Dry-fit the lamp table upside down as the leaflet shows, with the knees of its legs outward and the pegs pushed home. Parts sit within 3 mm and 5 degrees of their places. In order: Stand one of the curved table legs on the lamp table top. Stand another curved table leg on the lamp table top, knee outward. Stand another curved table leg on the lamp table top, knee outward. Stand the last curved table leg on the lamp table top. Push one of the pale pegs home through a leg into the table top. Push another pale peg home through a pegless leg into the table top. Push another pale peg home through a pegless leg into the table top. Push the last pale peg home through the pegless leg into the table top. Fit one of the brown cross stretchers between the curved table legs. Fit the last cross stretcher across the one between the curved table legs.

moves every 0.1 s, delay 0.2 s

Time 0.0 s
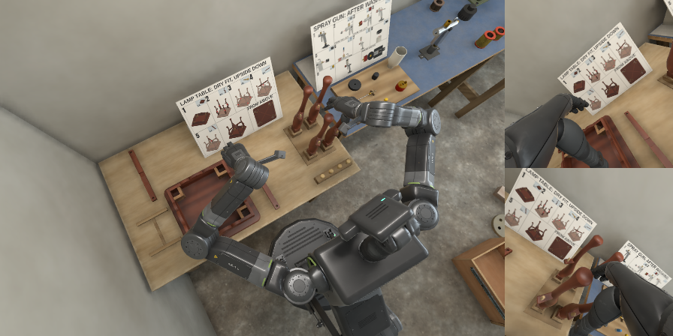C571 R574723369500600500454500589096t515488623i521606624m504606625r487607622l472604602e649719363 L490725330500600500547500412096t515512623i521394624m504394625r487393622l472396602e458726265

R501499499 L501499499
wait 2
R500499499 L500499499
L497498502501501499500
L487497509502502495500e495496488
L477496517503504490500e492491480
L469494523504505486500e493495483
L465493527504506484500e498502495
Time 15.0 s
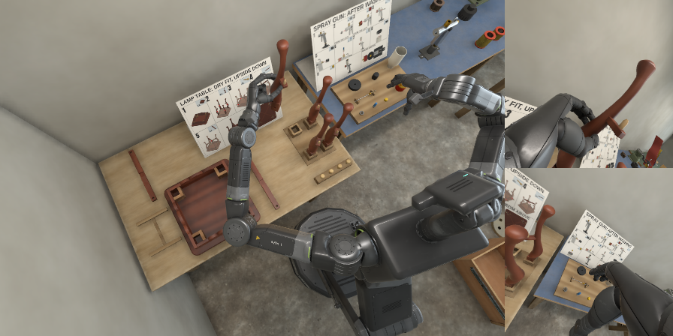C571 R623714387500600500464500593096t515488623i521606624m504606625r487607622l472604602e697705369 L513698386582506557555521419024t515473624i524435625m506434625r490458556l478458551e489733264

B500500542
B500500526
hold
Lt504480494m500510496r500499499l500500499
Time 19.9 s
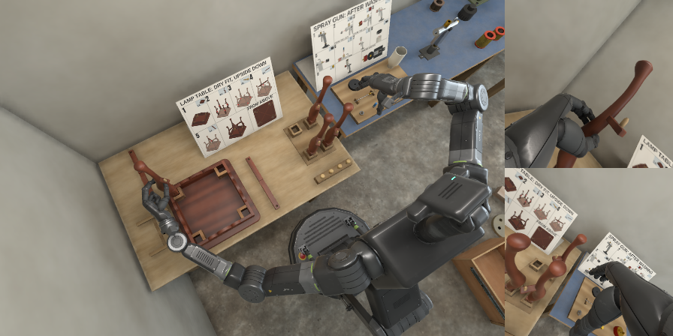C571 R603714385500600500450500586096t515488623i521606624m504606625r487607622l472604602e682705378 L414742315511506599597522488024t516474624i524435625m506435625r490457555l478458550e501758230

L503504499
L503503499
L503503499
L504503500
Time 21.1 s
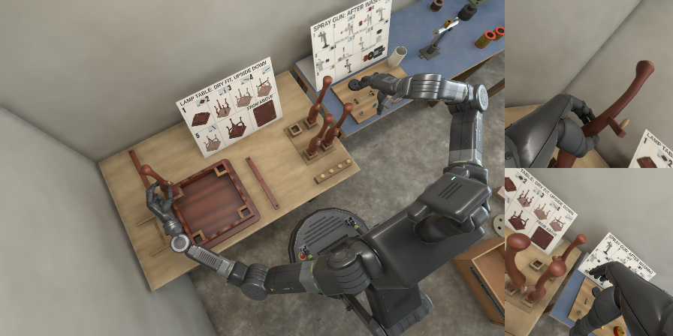C571 R603714385500600500450500586096t515488623i521606624m504606625r487607622l472604602e682705378 L416749315511506599597522488024t515474624i524435625m506435625r490457555l478458550e504762231

L501504499e500500500
L502504500
L502503500
L502502500t501480495
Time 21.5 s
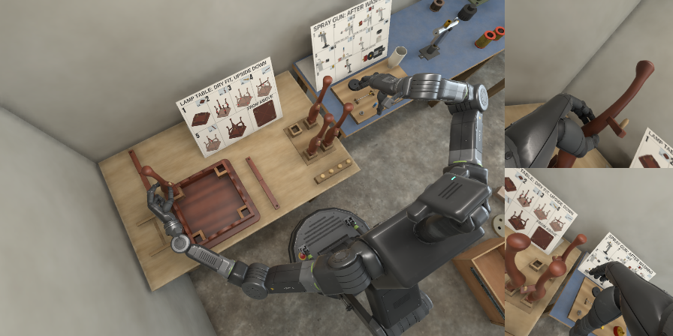C571 R603714385500600500450500586096t515488623i521606624m504606625r487607622l472604602e682705378 L416752315511506599597522488024t515474624i524435625m506435625r490457555l478458550e504762232

L501501499
L501501499
hold
hold
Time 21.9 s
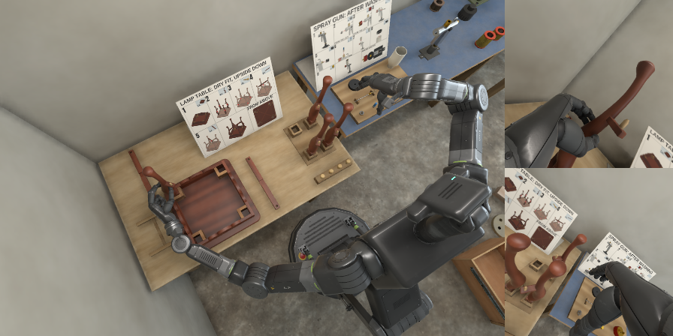C571 R603714385500600500450500586096t515488623i521606624m504606625r487607622l472604602e682705378 L416753315511506599597522488024t515474624i524436625m506435625r490457555l478458550e504763232

L501498500
hold
Lt502482495i499508498m500508497
Lt501492498i499504499m500504499
Lt500501500i500499500m499500500
L502498500m500499500
Lt500501500i500498500m500498500
Lt500501500i500498500m500498500
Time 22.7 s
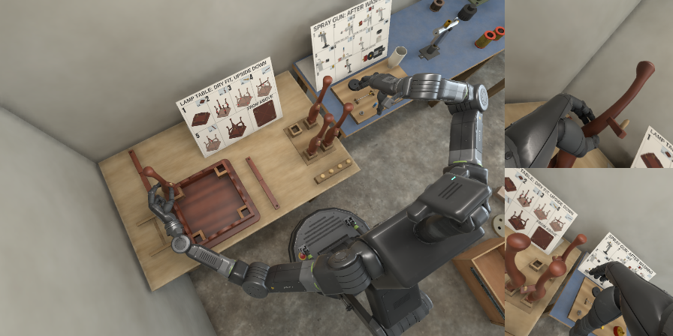C571 R603714385500600500450500586096t515488623i521606624m504606625r487607622l472604602e682705378 L416753315511506599597522488027t515476625i524434625m506433625r490457555l478458550e504763232

Lt500504500i500496500m500496500
Lt500508500i500490500m500491500r500502504l500501503
Lt500511500i500487500m500488500r500501504
Lr500502507l501502506
Lm500495500r500501504l501501503
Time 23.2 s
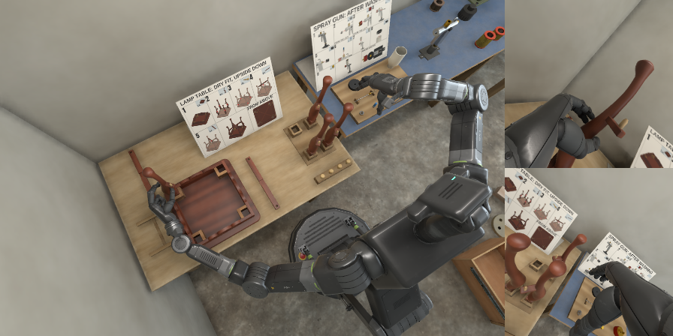C571 R603714385500600500450500586096t515488623i521606624m504606625r487607622l472604602e682705378 L416753315511506599597522488040t515481625i524427626m506426625r490459557l478459552e504763232

Li500498500
Lr500500502l500500502
hold
L501498499r500500502
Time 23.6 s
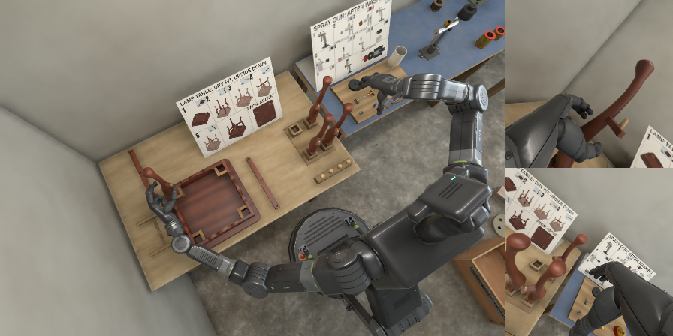C571 R603714385500600500450500586096t515488623i521606624m504606625r487607622l472604602e682705378 L416753315511506599597522488054t515488625i524419625m506419625r490460563l479461556e504763232

L500498492r500500502l500500502
L499497481r500500502
L500496472500502500500
L502495466499506499500
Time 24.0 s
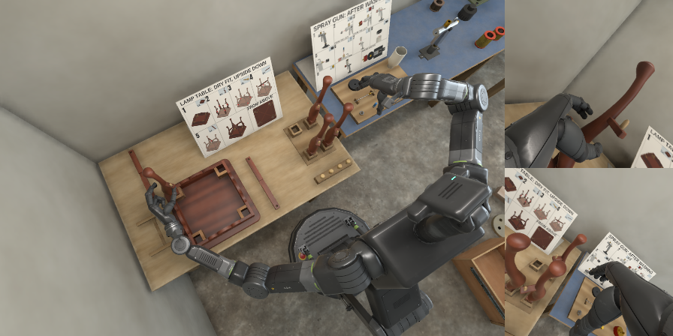C571 R603714385500600500450500586096t515488623i521606624m504606625r487607622l472604602e682705378 L415753311510506599597522488054t515488624i524419625m506419625r490460565l478461559e505763230

L514496471498510498500l501500500
L530497480497515497500t500499500i500501500m500501500
L544498493496517497500t500496500i500502500m500502500
L551497501496517498500t500499500i500501500m501500500e509498473
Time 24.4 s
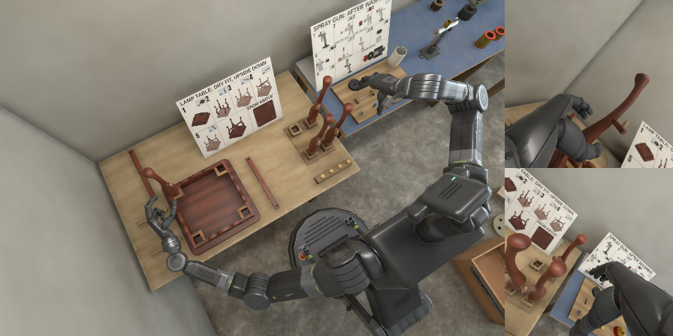C571 R603714385500600500450500586096t515488623i521606624m504606625r487607622l472604602e682705378 L421753299524508597595518474054t515488624i524419625m506419625r490460566l479461559e505761221

L553498508497517499500m501500500e509499477
L553497513497517499500m500499500
L551497518496516499500
L550495522496516500500
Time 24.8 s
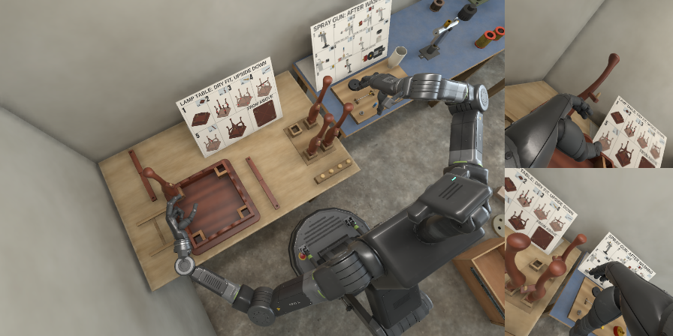C571 R603714385500600500450500586096t515488623i521606624m504606625r487607622l472604602e682705378 L444752302547512587586514451052t515487624i524420625m507420625r490460566l479461559e509760210

L549495526496517501500
L545493530497516501500e492493506
L542491534497517501500
L539490537497517502500
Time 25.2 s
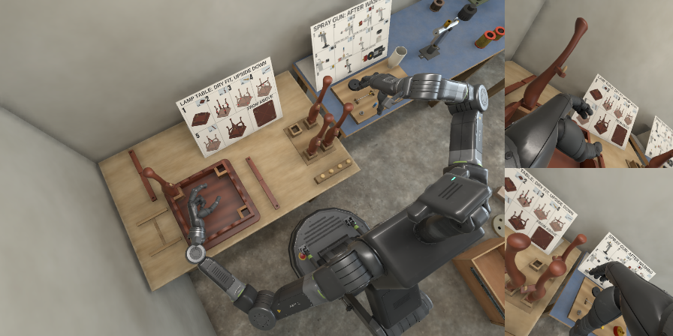C571 R603714385500600500450500586096t515488623i521606624m504606625r487607622l472604602e682705378 L465751312566517573572511432052t515487625i524420625m506419625r490460566l479461559e509759210

L537490540497517502500
L536490542497518503500
L535490543498518503500
L534490544498517503500
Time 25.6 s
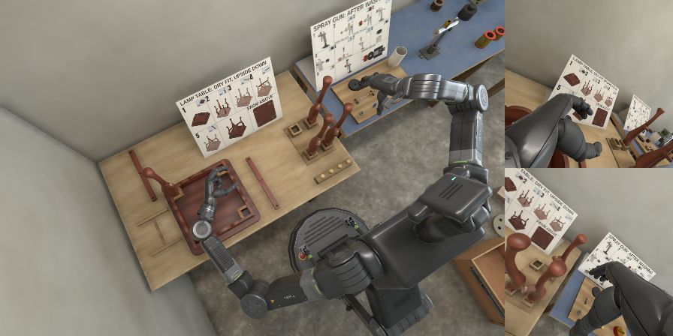C571 R603714385500600500450500586096t515488623i521606624m504606625r487607622l472604602e682705378 L482748328582522552551509415052t515487625i524420625m506419625r490460566l479461559e502757223

L534492544499517503500
L535493544500518502500
L537496542500518502500
L539498541501518501500
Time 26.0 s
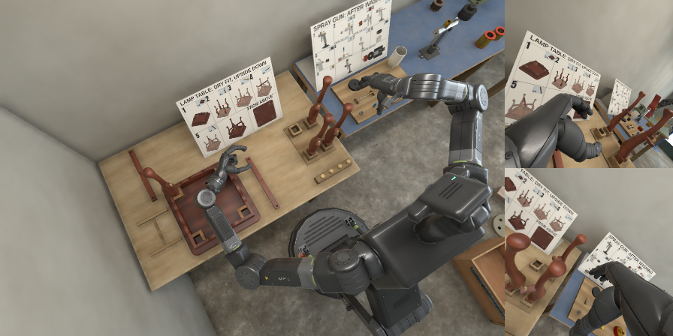C571 R603714385500600500450500586096t515488623i521606624m504606625r487607622l472604602e682705378 L497745346593526528526509404052t515487625i524420625m506419625r490460566l479461559e499756247

L542501538502517500500e510494553
L544504534502517500500
L546508530502517499500
L547510527502516497500
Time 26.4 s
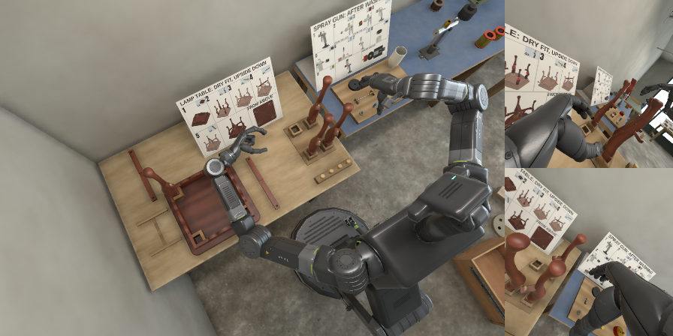C571 R603714385500600500450500586096t515488623i521606624m504606625r487607622l472604602e682705378 L515746362597526502499511401052t515487625i524420625m506419625r490460566l479461559e504754270

L549513524502517496500
L550514520503517496500
L549515515503517495500
L546514509502517494500
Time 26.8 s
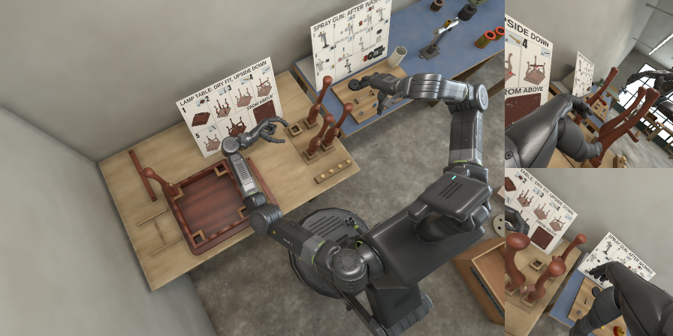C571 R603714385500600500450500586096t515488623i521606624m504606625r487607622l472604602e682705378 L535751372595521478475515404052t515487625i524420625m506419625r490460566l479461559e515752289

L539511502501514494500
L532507496501511496500
L520504494500506498500
L508500496500502499500
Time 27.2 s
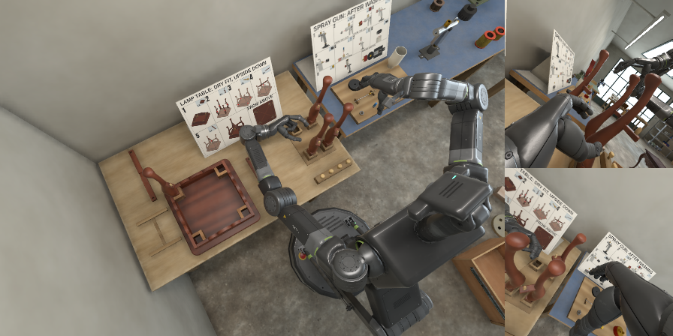C571 R604714385500600500450500586096t515488623i521606624m504606625r487607622l472604602e682705378 L552757373590514459457520412052t515487625i524420625m506419625r490460566l479461559e526751301

hold
hold
hold
hold
L499499498
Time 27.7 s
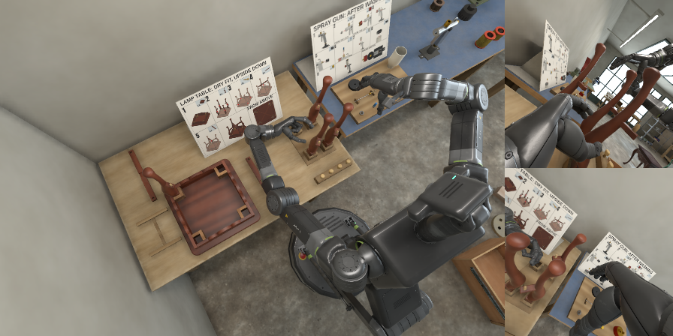C571 R603714385500600500450500586096t515488623i521606624m504606625r487607622l472604602e682705378 L554757372589513457455520413052t515487625i524420625m506419625r490460566l479461559e527752301

L498499497
hold
hold
hold
L507500496
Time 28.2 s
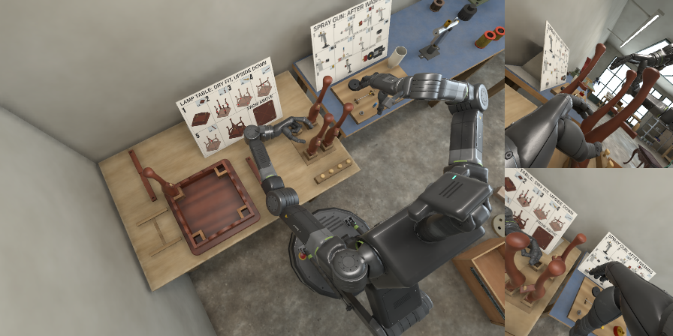C571 R603714385500600500450500586096t515488623i521606624m504606625r487607622l472604602e683705378 L554757372589513457455520413052t515487625i524420625m506419625r490460566l479461559e527752300

L515501492e498515488
L518502490e498518485
L517501490
L514501492
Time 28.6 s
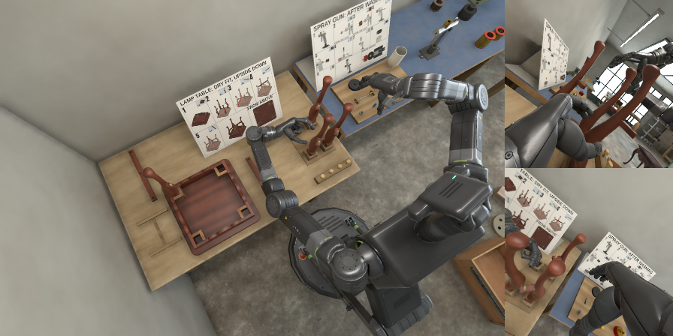C571 R603714385500600500450500586096t515488623i521606624m504606625r487607622l472604602e683705378 L558758370589513457455520413052t515487625i524420625m506419625r490460566l479461559e526757296

L510500494t500497500i500503500m500503500
L506500496t500492500i500509500m500509500
Lt500488500i500512500m500512500
Lt500488500i500513500m500512500
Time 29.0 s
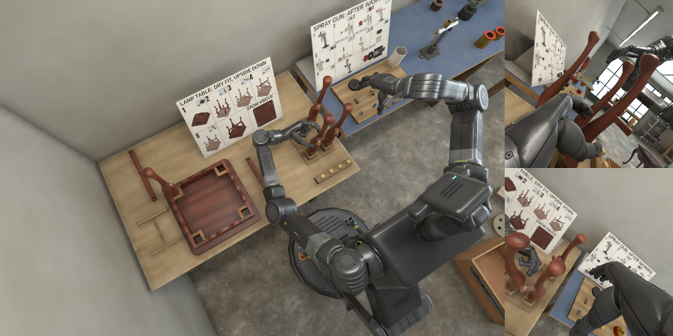C571 R603714385500600500450500586096t515488623i521606624m504606625r487607622l472604602e683705378 L563758367589513457455520413049t515486625i524422626m506421625r490460566l479461559e527762292

Lt500489500i500513500m500512500
Li500512500m500509500
Lt501493498i499502499m500502498r500500499
Lt501484495i498503497m499504496r500500497l500500497
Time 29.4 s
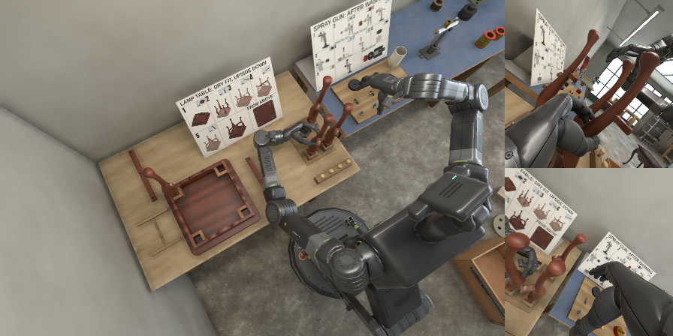C571 R603714385500600500450500586096t515488623i521606624m504606625r487607622l472604602e682705378 L564758367589513457455520413027t515476625i525435626m507434627r490460566l479461559e527762292

L500498498t502477492i498506496m499507495
L500493498t502480494i499509497r500500497
L500487499t502480494i499512497m500512496r500500497l501499498
L500480499t502481495l501499498
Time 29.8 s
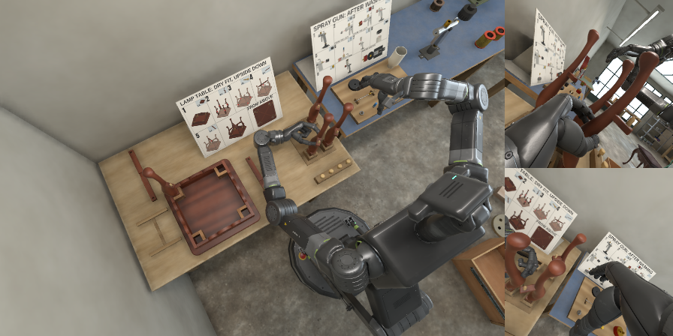C571 R603714385500600500450500586096t515488623i521606624m504606625r487607622l472604602e682705378 L564758367589513457455520413025t515473624i524434625m506433625r490460563l479461557e526762292

L500475498r500500497l500499498
L500470498
L500470499t503479494i498510497m499510497r500500497l500500498
L500480499
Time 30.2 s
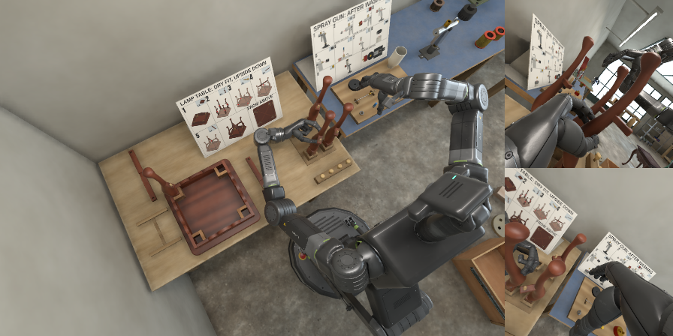C571 R603714385500600500450500586096t515488623i521606624m504606625r487607622l472604602e682705378 L564750367589513457455520413025t514475624i524435625m507434625r490460560l479459554e525760292

Lr500499498l500499498
hold
hold
L490486495500494500500r499499499l500499499
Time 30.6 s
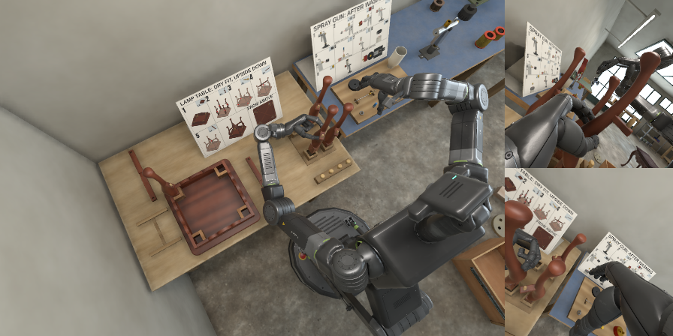C571 R603714385500600500450500586096t515488623i521606624m504606625r487607622l472604602e682705378 L564743367589513457455520413025t514475624i524435625m506434625r491459557l479459552e524759293

L480472492500488500500
L473464489500483500500
L471463488500482500500r500498499e474500470
L470461488500481500500e474496470
